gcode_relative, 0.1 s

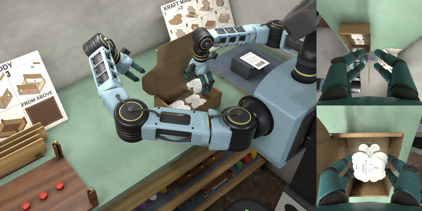R 471 -24 907, 0 0 -100, -100 -1 0, 71, tips 19 -42 131, 19 45 131, -19 45 131, -19 -46 131. L 552 223 1041, 0 -64 -76, 100 2 -2, 21, tips 19 19 131, 19 -18 131, -19 -19 131, -19 19 131. Base. Camera -277 773 1808, 57 -45 -69, -62 -79 0

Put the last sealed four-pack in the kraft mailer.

T1 G91 G1 X0.1 Y0.5 Z-15.4 A0.0 B0.0 C0.0 S56.4
T2 G91 G1 X0.0 Y0.0 Z0.0 A0.0 B0.0 C0.0 S21.5
